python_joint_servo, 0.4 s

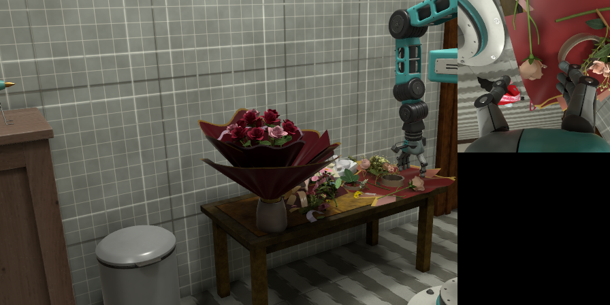R joints 6 98 95 7 -17 0, 371 -72 85, 4 -12 -99, 100 -8 5, 73, tips 0 -45 122, 19 44 124, 0 43 124, -19 44 123. Camera -714 1235 604, 86 -43 -25, -46 -89 -6
arm.servo_j([0.106, 1.716, 1.664, 0.117, -0.293, 0.009])
arm.gripper.move(0.073)
arm.move_thumb(0.000, -0.045, 0.122)
arm.move_index(0.019, 0.044, 0.124)
arm.move_middle(0.000, 0.043, 0.124)
arm.move_ring(-0.019, 0.044, 0.123)

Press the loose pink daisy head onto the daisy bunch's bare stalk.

arm.servo_j([0.112, 1.744, 1.630, 0.119, -0.288, 0.002])
arm.gripper.move(0.074)
arm.move_index(0.019, 0.043, 0.124)
arm.move_ring(-0.019, 0.043, 0.123)
